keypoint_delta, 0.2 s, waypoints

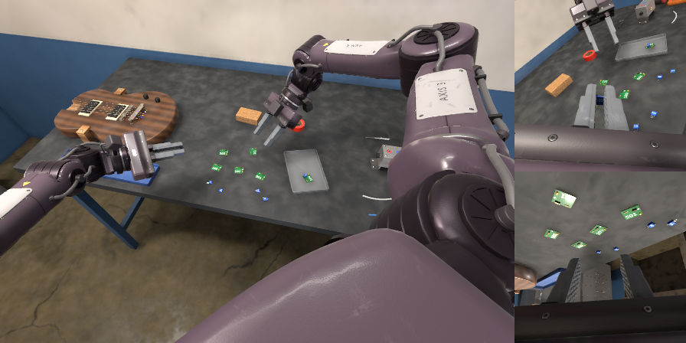R 19 528 540, -57 75 -34, 55 3 -84, 46. L -207 475 440, 85 25 46, 32 45 -83, 9. Camera 1492, 0 79 61, 100 0 0

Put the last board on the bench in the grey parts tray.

R471510500546537529527525519 L500501500497494508503502493
